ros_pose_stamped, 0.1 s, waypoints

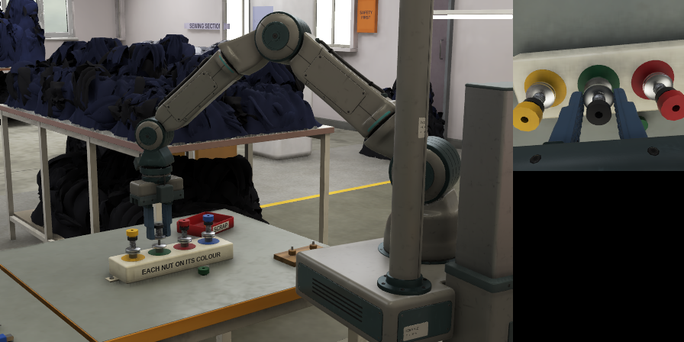R 498 380 907, 0 -1 -100, 18 -98 1, 30. Base. Camera -987 896 1373, 87 -45 -21, -46 -89 0
pose: {position: {x: 0.4980, y: 0.3795, z: 0.9066}, orientation: {x: 0.996, y: 0.091, z: -0.003, w: 0.005}}
gripper: {position: 0.0303}
base: {forward: 0.0000, left: 0.0000, turn_left: 0.000}

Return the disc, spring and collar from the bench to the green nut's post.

pose: {position: {x: 0.4977, y: 0.3789, z: 0.8902}, orientation: {x: 0.996, y: 0.091, z: -0.002, w: 0.004}}
gripper: {position: 0.0209}
